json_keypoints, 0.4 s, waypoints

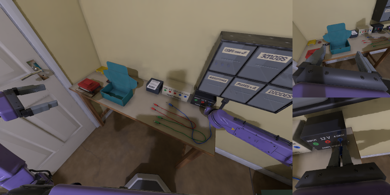R 562 -402 847, 75 -33 -57, -39 -92 1, 13. L 389 432 1097, 81 -49 -32, -58 -77 -28, 94. Base. Camera 130 5 1387, 69 4 -73, 6 -100 0
{"right": {"points": [472.1, -362.5, 916.0, 568.7, -386.6, 847.0, 555.8, -416.6, 847.2]}, "left": {"points": [291.8, 491.1, 1135.6, 355.6, 388.2, 1080.9, 421.7, 475.5, 1112.5]}, "base": [0.0, 0.0, 0.000]}

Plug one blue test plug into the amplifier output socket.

{"right": {"points": [482.3, -367.2, 915.7, 576.9, -396.9, 847.3, 569.0, -415.4, 847.4]}, "left": {"points": [291.7, 491.1, 1135.6, 355.5, 388.3, 1080.8, 421.6, 475.6, 1112.5]}}
